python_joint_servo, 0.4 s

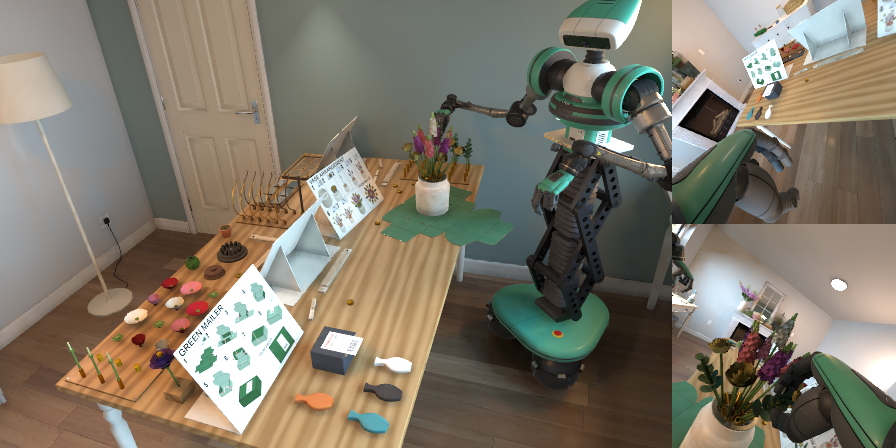R joints -8 33 51 80 104 -92 -73, 344 -504 321, 43 48 -76, 64 43 64, 19, tips 15 29 124, 24 62 126, 6 64 125, -10 42 56, -22 42 51. L joints -5 48 6 126 39 -79 23, 419 319 325, 0 0 -100, -100 0 0, 28, tips 15 -25 124, 24 -68 126, 6 -69 125, -10 -40 66, -21 -39 60. Torso joints 448. Base. Camera 1466 1471 1152, -24 -83 -50, -94 32 -9
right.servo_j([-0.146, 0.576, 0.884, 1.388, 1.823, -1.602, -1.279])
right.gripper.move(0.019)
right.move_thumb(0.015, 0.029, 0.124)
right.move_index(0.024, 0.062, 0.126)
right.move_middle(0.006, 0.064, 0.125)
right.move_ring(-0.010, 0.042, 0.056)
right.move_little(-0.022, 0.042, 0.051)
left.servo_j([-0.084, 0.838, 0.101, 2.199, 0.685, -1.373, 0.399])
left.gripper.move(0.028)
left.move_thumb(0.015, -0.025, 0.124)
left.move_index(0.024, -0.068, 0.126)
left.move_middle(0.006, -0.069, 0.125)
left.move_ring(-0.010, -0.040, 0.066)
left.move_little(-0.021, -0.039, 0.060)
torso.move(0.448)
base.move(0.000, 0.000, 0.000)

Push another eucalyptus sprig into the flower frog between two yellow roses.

right.servo_j([-0.145, 0.567, 0.877, 1.384, 1.818, -1.597, -1.291])
right.gripper.move(0.004)
right.move_thumb(0.017, 0.048, 0.118)
right.move_index(0.022, 0.051, 0.122)
right.move_middle(0.005, 0.055, 0.122)
right.move_ring(-0.011, 0.042, 0.057)
right.move_little(-0.021, 0.041, 0.051)
left.move_ring(-0.010, -0.041, 0.066)
